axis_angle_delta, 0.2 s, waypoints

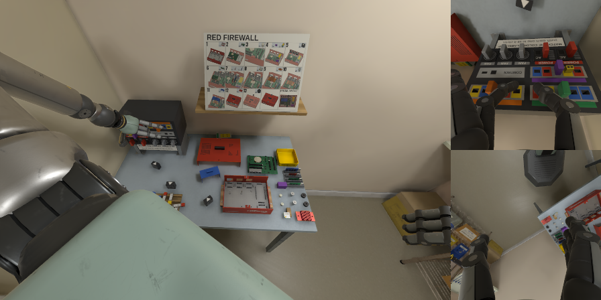R 384 -270 1329, 0 0 -100, 0 100 0, 126, tips 0 -75 145, 23 74 147, 0 74 147, -23 74 147. L 380 705 1110, 52 23 -82, -40 91 0, 24, tips 0 22 145, 23 -103 129, 0 -20 147, -23 -102 129. Base. Camera 117 45 1656, 53 36 -76, 56 -83 0

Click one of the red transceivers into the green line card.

right position: -0.1 -0.1 0.0
left position: 1.0 0.6 0.0; gripper: 2.5; thumb: 0.0 0.0 0.0; index: 0.0 0.0 0.0; middle: 0.0 0.0 0.0; ring: 0.0 0.0 0.0
base: 0.0 0.0 0.0
